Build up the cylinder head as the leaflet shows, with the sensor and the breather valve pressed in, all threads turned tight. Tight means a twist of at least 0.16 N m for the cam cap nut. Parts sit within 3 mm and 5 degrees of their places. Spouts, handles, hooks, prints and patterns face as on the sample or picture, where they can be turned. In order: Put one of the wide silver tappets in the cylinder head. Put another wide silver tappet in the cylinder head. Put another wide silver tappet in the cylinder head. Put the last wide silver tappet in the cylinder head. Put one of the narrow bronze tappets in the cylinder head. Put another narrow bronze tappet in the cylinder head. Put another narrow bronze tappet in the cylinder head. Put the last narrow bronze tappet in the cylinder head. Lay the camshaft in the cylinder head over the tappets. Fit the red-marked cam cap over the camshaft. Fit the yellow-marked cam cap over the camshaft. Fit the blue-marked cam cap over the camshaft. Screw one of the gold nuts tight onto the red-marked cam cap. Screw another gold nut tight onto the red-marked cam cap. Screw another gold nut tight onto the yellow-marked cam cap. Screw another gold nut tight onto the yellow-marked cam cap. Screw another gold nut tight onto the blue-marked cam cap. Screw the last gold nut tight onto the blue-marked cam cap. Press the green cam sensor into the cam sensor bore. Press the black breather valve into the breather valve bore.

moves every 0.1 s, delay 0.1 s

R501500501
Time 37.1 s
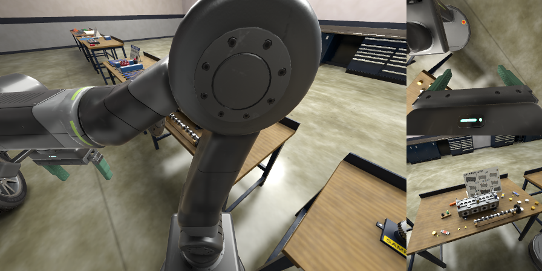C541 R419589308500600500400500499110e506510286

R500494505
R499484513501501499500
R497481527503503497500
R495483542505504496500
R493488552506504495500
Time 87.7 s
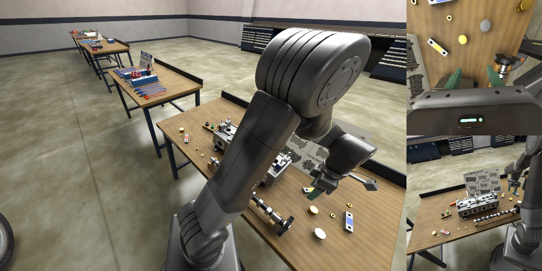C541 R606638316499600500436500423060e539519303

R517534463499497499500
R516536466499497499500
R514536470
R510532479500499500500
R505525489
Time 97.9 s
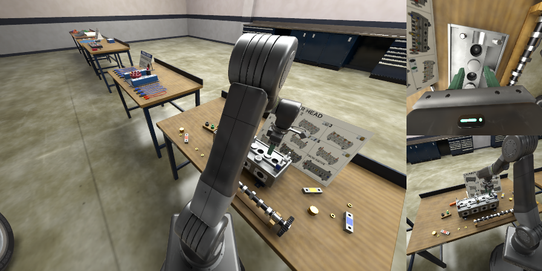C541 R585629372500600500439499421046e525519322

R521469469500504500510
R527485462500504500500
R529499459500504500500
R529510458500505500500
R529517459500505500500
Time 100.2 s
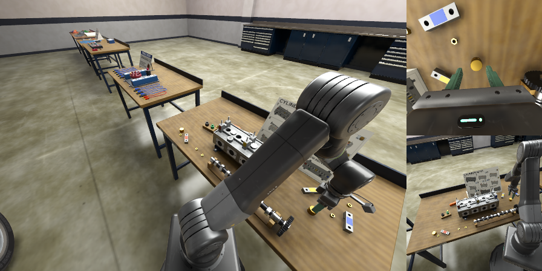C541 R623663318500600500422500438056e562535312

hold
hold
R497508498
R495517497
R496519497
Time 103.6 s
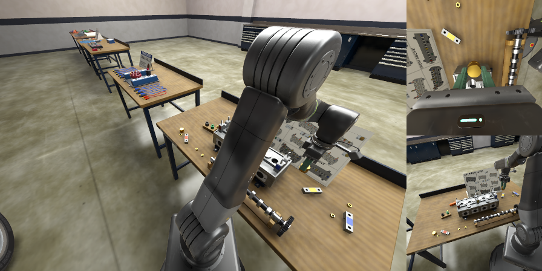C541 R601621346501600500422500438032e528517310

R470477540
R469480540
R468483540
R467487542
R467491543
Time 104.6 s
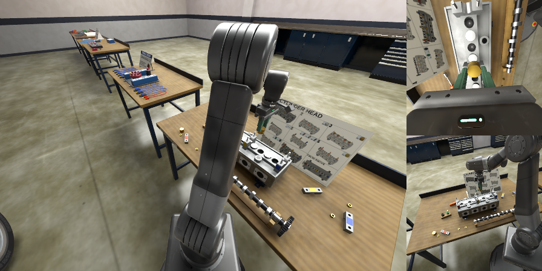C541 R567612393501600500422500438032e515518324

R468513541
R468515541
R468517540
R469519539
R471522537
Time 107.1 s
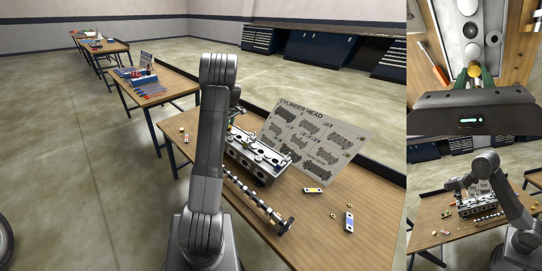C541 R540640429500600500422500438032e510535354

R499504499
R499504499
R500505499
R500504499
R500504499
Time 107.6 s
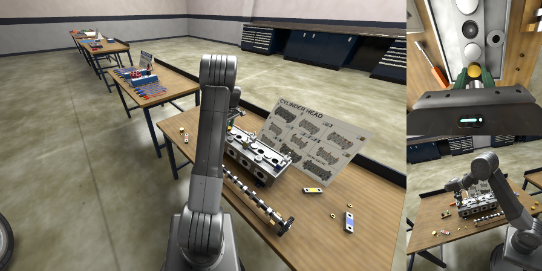C541 R540643429500600500422500438032e510535355

R500505499
R500505499
R500503499
hold
R500501499
hold
hold
R500499499
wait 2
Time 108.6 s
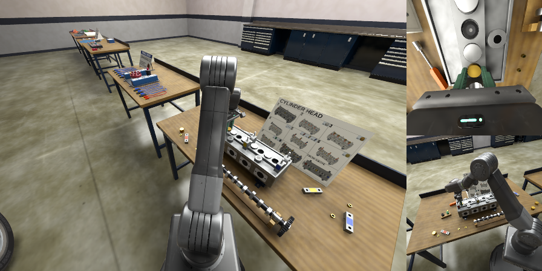C541 R540644429500600500422500438032e510536356

hold
R500499499500500500510
R500499499500500500509
hold
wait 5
R499488499
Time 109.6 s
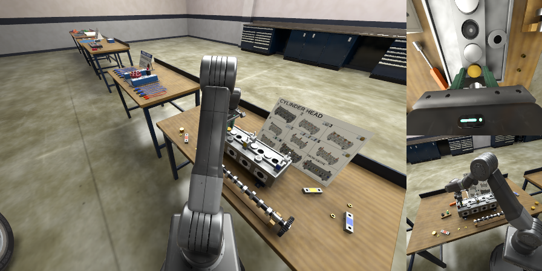C541 R540644429500600500422500438041e510536356

R498474500
R494460501
R488454504
R477459508
R465470513
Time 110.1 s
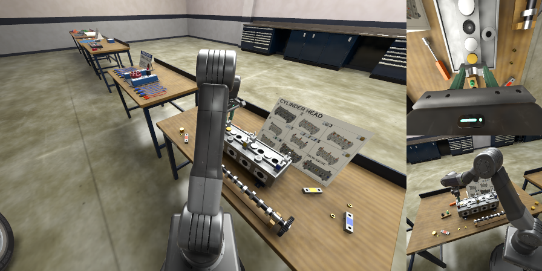C541 R534625431500600500422500438041e506531350

R457487517500499500500
R453503519500499500514
R453515519
R455521517
R456522517
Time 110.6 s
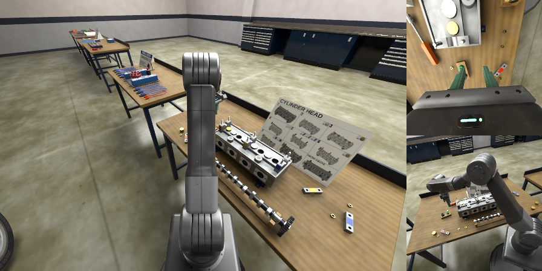C541 R510627442501600500422500437042e496535356

R456523517
R456523517
R457523517
R457523517
R457524517
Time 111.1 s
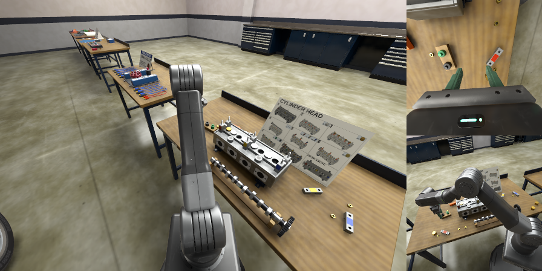C541 R486641452501600500422500437055e484546366

R457525517
R459527516
R462530515
R466531514
R476528509
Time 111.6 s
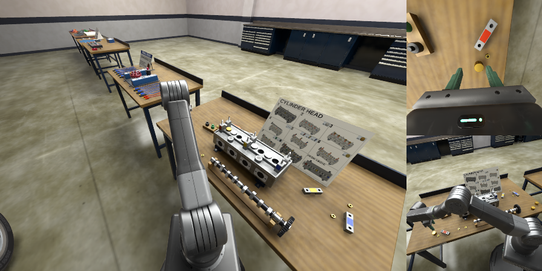C541 R464657461501600500422500437055e472563376

R487523504
R495512501
hold
hold
hold
hold
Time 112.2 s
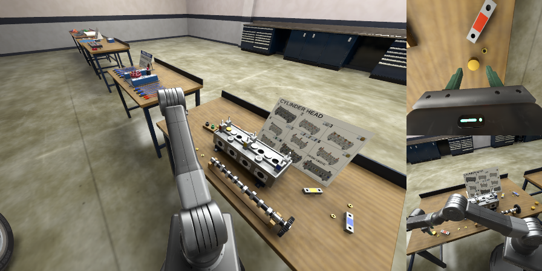C541 R460663463500600500422500437055e469568378

R502499499
hold
hold
hold
R502508499
R502517499
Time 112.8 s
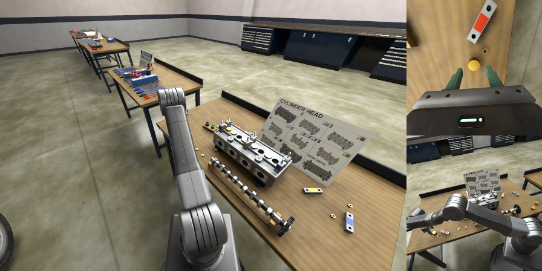C541 R461664463500600500422500437055e470569378

R502519499
R501514499
R500508499
R500502499
hold
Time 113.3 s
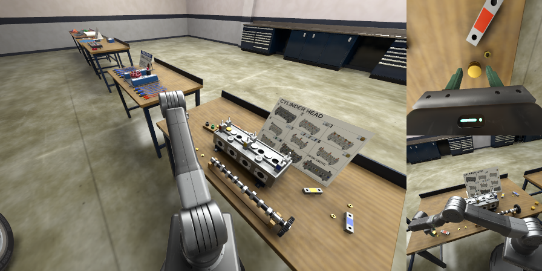C541 R461671463500600500422500437055e469572379

R501498499500500500460
R501499499500500500460
R501499499500500501460
hold
R500499499500500500460
R500499499500500500490
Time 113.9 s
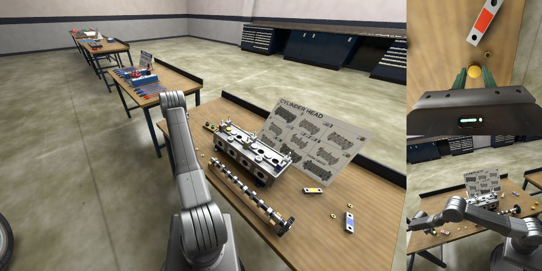C541 R461671463500600500422500437032e469572379

R500499499500500500490
R501499499500500500490
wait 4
R503487496
R507475491
R514467481501499500500
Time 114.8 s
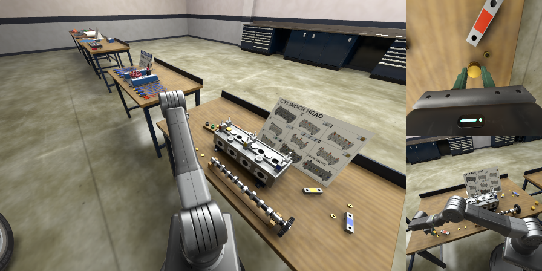C541 R462668461500600500422500437032e471567377

R521466471500498500500
R526466465500497500500
R528470463500497500500
R528473463499497500500
R528475462499497500500
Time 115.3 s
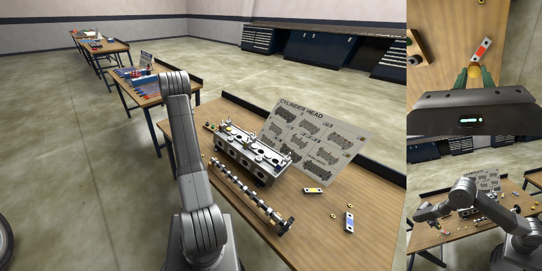C541 R474651445500600501425500434032e479544362

R531476463500496500500
R534477464500496499500
R536479466499496499500
R539480469499496500500
R543482473500497500500
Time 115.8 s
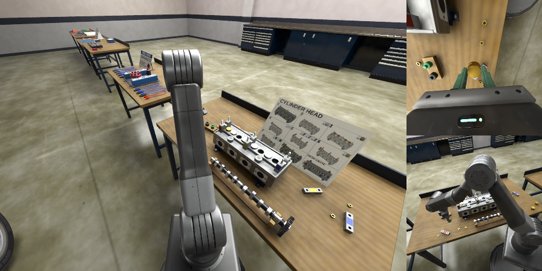C541 R492639425500600500430500428032e489528346

R545484476500497500500
R548487481499496500500
R550490486499496499500
R551493490500496499500
R552494493500497500500
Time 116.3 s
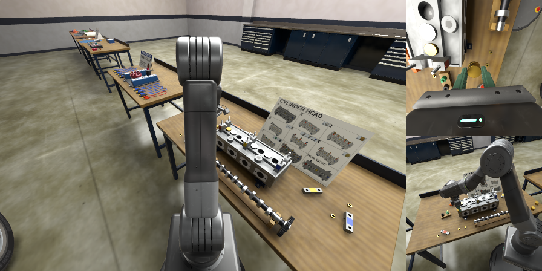C541 R518632415500600500435499424032e501523339

R553496495500497500500
R553500497500497499500
R551505496500498499500
R546511497500498500500
R532516498
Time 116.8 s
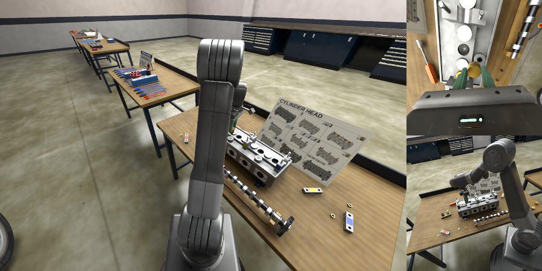C541 R547632412499600499439499420032e513526342

R516519498501499499500
R505512498
hold
R499498499500500500500
hold
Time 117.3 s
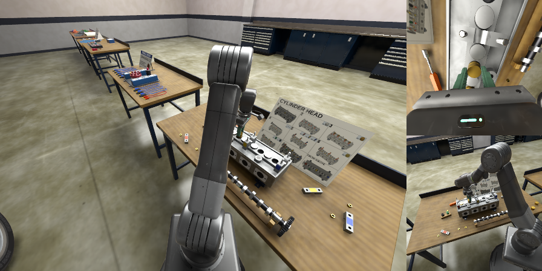C541 R554639412500600500441500420032e516529345

R499499500
R499500500
R498501499
R499502499
R499503499
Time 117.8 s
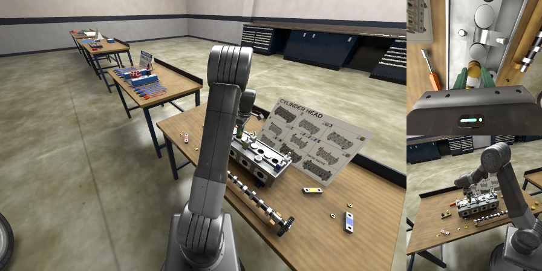C541 R553640412500600500441500419032e516529345

R499504499
R499504499
R500505499
R500505499
R499504499
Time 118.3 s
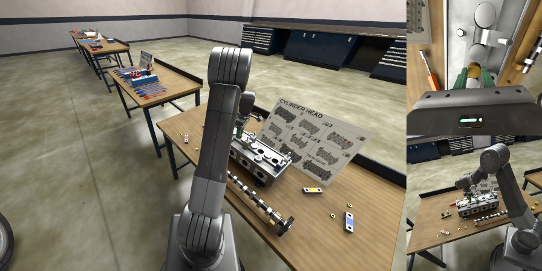C541 R553642412499600500441499419032e516530346

R499504499
R499504499
R500503499
R500501499
hold
hold
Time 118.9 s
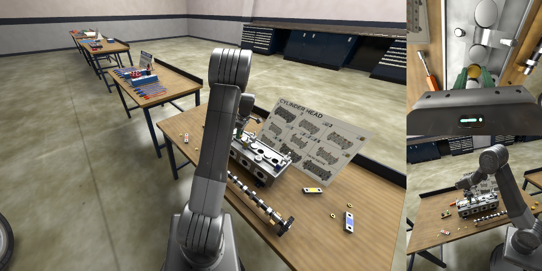C541 R553644412499600500441499420032e517531347

R499501499500500500510
R499501499500500500509
hold
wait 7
R498499499
hold
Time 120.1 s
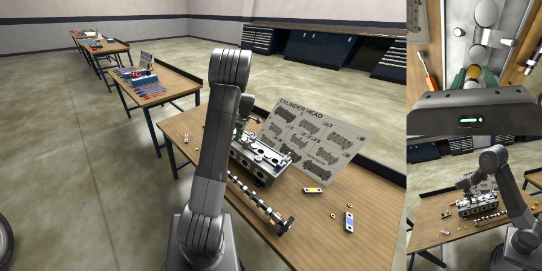C541 R553645412499600500441499420041e516531347

hold
hold
R500486498
R500471496500501500500
R503459489500502499500
R506455480500503500500
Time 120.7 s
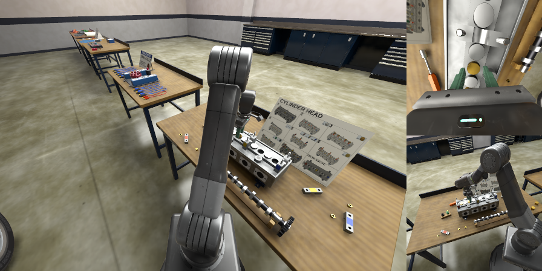C541 R553637411500600500440499420041e515526341

R510461468500503500500
R514472458500503500500
R516483451500504500500
R517491448500505500500
R517498448500505500500
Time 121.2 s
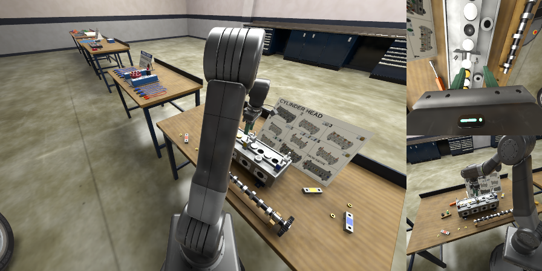C541 R560621390500600500435500424041e514517322

R517502448499505500514
R518503448499505499500
R518503448500505499500
R517505447500505500500
R517506448499505500500
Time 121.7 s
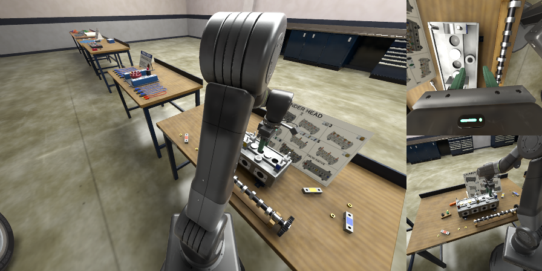C541 R570622361500600501427500431054e513513307

R517508449499506500500
R517509449500506499500
R518511449500505499500
R517512449499505500500
R517514450499506500500
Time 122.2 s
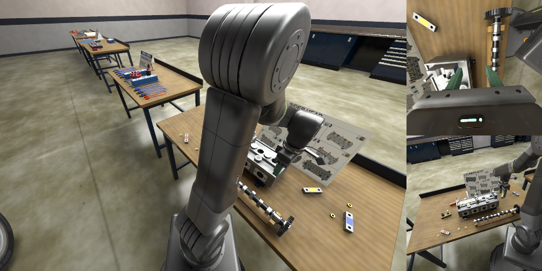C541 R580627333500600501421500439055e515512300

R517516451499506499500
R517517451499505499500
R517518451499505500500
R517519451499505500500
R517520452499505499500
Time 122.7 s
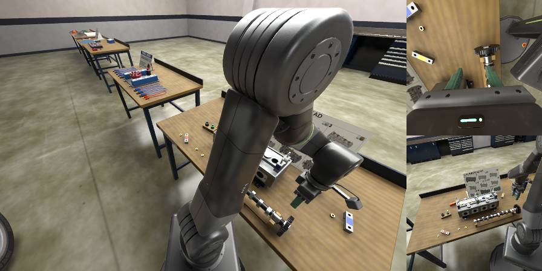C541 R589637305499600501415500448055e525513296

R517520452499505499500
R517520452500505499500
R518522453500504499500
R517524453499504500500
R516527455499504500500
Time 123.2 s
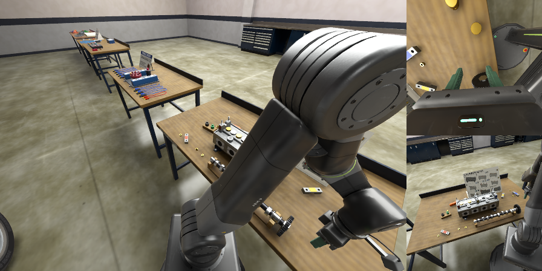C541 R598648279500600501410500456055e542519289

R514529460499503500500
R510528472
R506524484499501499500
R503514494
hold
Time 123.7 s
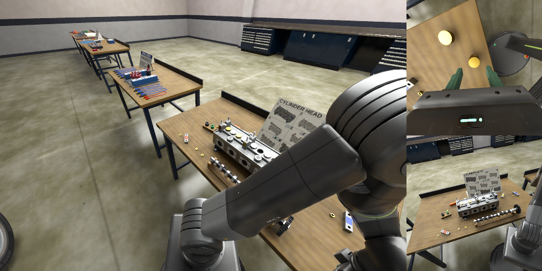C541 R603663263500600500408500460055e556527282

hold
hold
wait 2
R499500501
R499500502
hold
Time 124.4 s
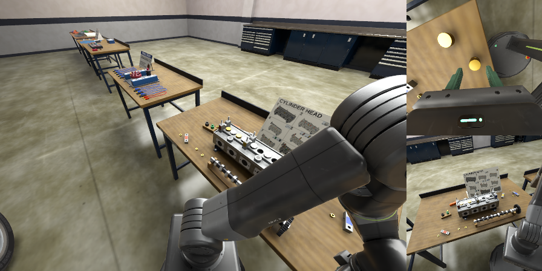C541 R603663263500600500408500460055e556527283

hold
hold
R499508499
R498517498
R498519499
R499515500
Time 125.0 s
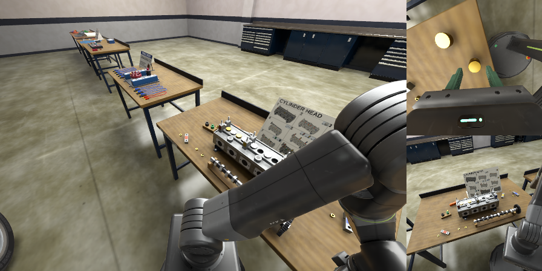C541 R603668262500600500408500460055e560530282

R499508501
hold
hold
R499500500500500500460
R499500500500500500460
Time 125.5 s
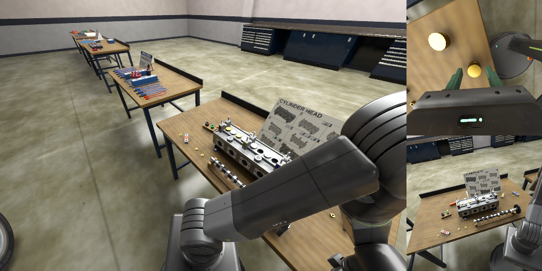C541 R603671262500600500408500460055e562531282

R499499501500500500460
R499499501
hold
R499500500500500500464
hold
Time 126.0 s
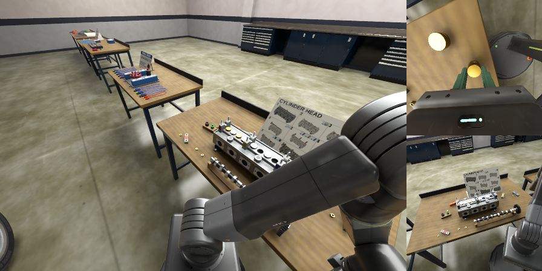C541 R603671262500600500408500460032e562531282

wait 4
R498488504
R496475508
R491466518
R487463528
R484463534
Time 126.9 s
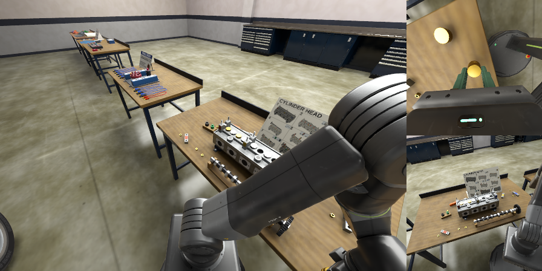C541 R600660268500600500408500460032e549523287

R483465536
R483467538
R482469539
R482470539
R481470540
